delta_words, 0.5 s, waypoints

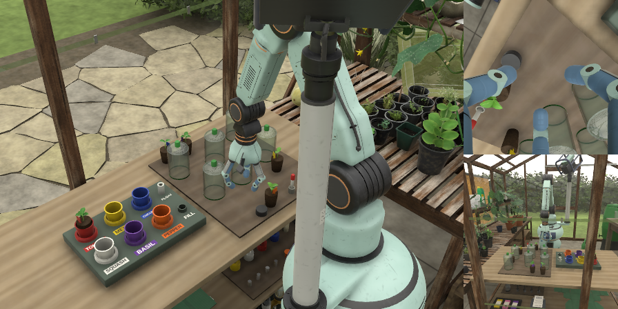R 45 938 1106, 0 100 0, -77 0 64, 57, tips 0 -36 147, 32 18 147, -32 18 147. Base. Camera 1076, 1 60 80, 100 -1 0

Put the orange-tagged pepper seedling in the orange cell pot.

R right 85 down 17 away 42 tipaway 0 close 1t500500500i500500500m500500500
